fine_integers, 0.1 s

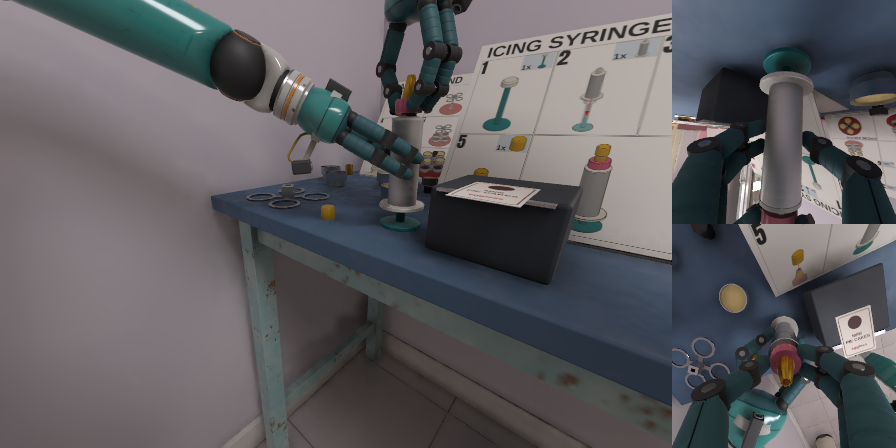R 571 24 168, -1 0 -100, -75 -67 1, 28, tips 0 -23 146, 12 22 147, -12 22 147. L 571 26 91, 22 -85 -48, 97 26 0, 34, tips 0 26 145, 12 -26 146, -12 -25 146. Base. Camera 186 22 133, 92 23 -33, 24 -97 0
57132,2392,16804,28655,-12846,-177,2788,0,-2271,14593,1151,2239,14671,-1151,2214,14672,57084,2551,9145,13214,17182,-7904,3422,0,2588,14541,1152,-2596,14617,-1151,-2491,14640,0,0,0

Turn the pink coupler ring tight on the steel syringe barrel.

57231,2419,16804,26957,-16132,-178,1213,0,-2271,14493,1152,2239,14571,-1151,1714,14672,57060,2560,9151,13210,17182,-7905,1965,0,715,13906,1151,-1200,14264,-1152,-1124,14282,-8,4,2
